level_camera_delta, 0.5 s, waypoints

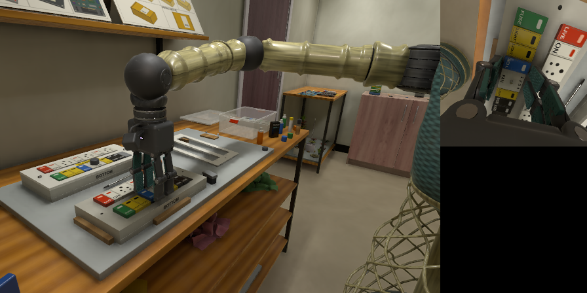R -131 282 513, 0 100 1, -84 0 54, 49. Base. Camera 1138, 2 34 94, 100 -5 0

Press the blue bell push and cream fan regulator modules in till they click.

R500486500500500500499 B500500500
